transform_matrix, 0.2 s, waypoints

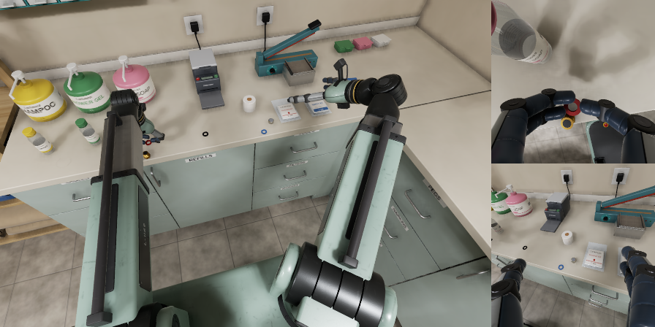R 567 -369 248, 78 31 -54, 34 -94 -5, 126, tips 0 -75 146, 12 74 147, -12 74 147. L 686 180 40, 23 3 -97, -28 -96 -10, 10, tips 0 17 129, 12 -6 129, -12 -16 131. Camera 29 -19 746, 54 -14 -83, -26 -97 0
right matrix: 0.524 0.342 0.780 0.567 0.143 -0.938 0.315 -0.369 0.840 -0.053 -0.540 0.248; gripper: 0.126; thumb: 0.000 -0.075 0.146; index: 0.012 0.074 0.147; middle: -0.012 0.074 0.147
left matrix: 0.932 -0.279 0.230 0.686 -0.295 -0.955 0.034 0.180 0.211 -0.099 -0.972 0.040; gripper: 0.010; thumb: 0.000 0.017 0.129; index: 0.012 -0.006 0.129; middle: -0.012 -0.016 0.131

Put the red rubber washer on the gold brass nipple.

right matrix: 0.523 0.342 0.781 0.567 0.143 -0.938 0.315 -0.369 0.840 -0.053 -0.540 0.248
left matrix: 0.932 -0.280 0.231 0.672 -0.295 -0.955 0.034 0.188 0.211 -0.099 -0.972 0.038; gripper: 0.000; thumb: 0.000 0.015 0.128; middle: -0.012 -0.013 0.129
